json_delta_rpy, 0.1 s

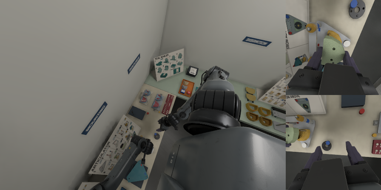R 131 -263 157, 30 17 -94, 19 -97 -12, 72. L 165 -65 125, 0 1 -100, -100 -1 0, 61. Base. Camera 188 -58 1019, 21 -43 -88, -90 -43 0

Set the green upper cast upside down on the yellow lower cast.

{"right": {"position": {"x": -0.5, "y": -4.5, "z": -3.5}, "rotation": {"roll": -1.5, "pitch": -1.8, "yaw": 1.4}}, "left": {"grip": 0.54}}
